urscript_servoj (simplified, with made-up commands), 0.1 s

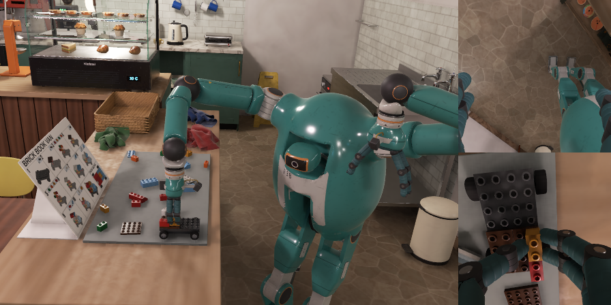R joints 102 57 -104 89 106 -64 4, 514 -203 76, 2 3 -100, 73 68 4, 10, tips 0 -14 145, 12 12 146, -12 14 146. L joints 106 101 -61 124 -55 106 -37, 285 320 340, 0 0 -100, 0 -100 0, 126, tips 0 75 145, 12 -74 147, -12 -74 147. Torso joints 482. Base. Camera 1262 703 807, -68 -62 -39, -69 72 5
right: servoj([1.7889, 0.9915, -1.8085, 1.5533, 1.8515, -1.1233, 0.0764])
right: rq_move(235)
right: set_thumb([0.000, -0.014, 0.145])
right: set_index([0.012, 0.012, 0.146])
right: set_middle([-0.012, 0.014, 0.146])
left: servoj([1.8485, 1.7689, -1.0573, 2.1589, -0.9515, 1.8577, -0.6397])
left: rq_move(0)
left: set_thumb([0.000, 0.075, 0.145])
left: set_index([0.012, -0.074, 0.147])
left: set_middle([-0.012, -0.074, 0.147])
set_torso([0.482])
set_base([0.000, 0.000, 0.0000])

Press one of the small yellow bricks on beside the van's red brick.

right: servoj([1.7820, 0.9897, -1.8092, 1.5511, 1.8465, -1.1178, 0.0762])
right: rq_move(255)
right: set_thumb([0.000, 0.004, 0.136])
right: set_index([0.012, -0.001, 0.140])
right: set_middle([-0.012, 0.001, 0.141])
left: servoj([1.8489, 1.7682, -1.0570, 2.1581, -0.9518, 1.8582, -0.6398])
